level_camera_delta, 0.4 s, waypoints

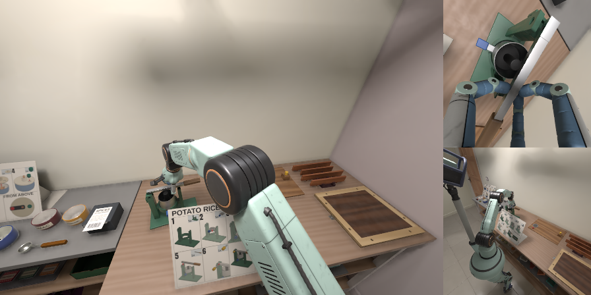R -243 538 517, -27 94 22, -29 -30 91, 10, tips 0 -20 133, 9 6 131, -5 5 133. Base. Camera 731, 0 53 85, 100 0 0

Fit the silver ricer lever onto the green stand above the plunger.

R501505497494500498490t500509495i499496498m503490495 B500500500
